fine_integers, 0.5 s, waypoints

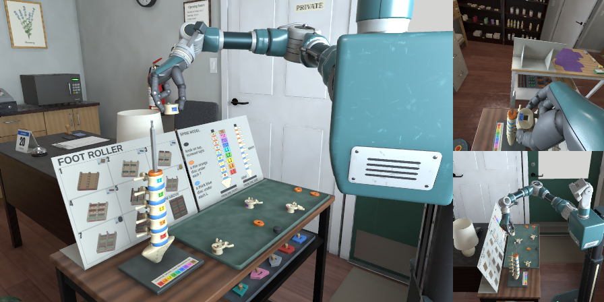R 503 -172 415, -33 30 -90, 66 75 1, 20, tips 15 23 124, 16 70 125, 6 45 62, -10 43 56, -22 42 51. Base. Camera 105 553 522, 31 -91 -27, -95 -33 -1
50302,-17247,41472,-9563,-25337,-2307,1962,1533,2297,12397,1588,7043,12520,612,4475,6242,-1001,4306,5563,-2183,4176,5079,0,0,0

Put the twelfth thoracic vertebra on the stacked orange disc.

54180,-10980,42758,-7403,-25988,-1928,500,1597,3661,12097,1677,5806,12249,612,4478,6233,-1013,4334,5544,-2144,4175,5078,-4,-21,0
